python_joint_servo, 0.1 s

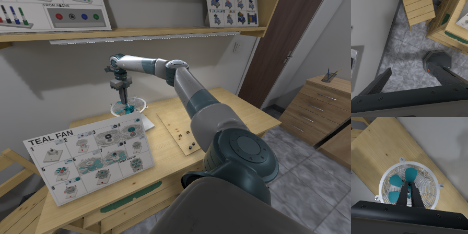R joints 95 45 -93 61 -85 83 7, 769 -432 172, 14 8 -99, 17 -98 -5, 11. L joints 14 116 5 110 121 -99 21, 378 532 386, 0 0 -100, 0 -100 0, 128. Torso joints 670. Base. Head -56 40. Camera 103 -70 605, 43 -63 -64, -83 -56 0
right.servo_j([1.661, 0.780, -1.622, 1.071, -1.486, 1.448, 0.119])
right.gripper.move(0.011)
left.servo_j([0.246, 2.026, 0.087, 1.928, 2.115, -1.719, 0.362])
left.gripper.move(0.128)
torso.move(0.670)
base.move(0.000, 0.000, 0.000)
head.move(-0.971, 0.699)

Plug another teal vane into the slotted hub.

right.servo_j([1.655, 0.781, -1.622, 1.071, -1.487, 1.442, 0.117])
right.gripper.move(0.000)
left.servo_j([0.245, 2.026, 0.088, 1.927, 2.115, -1.719, 0.362])
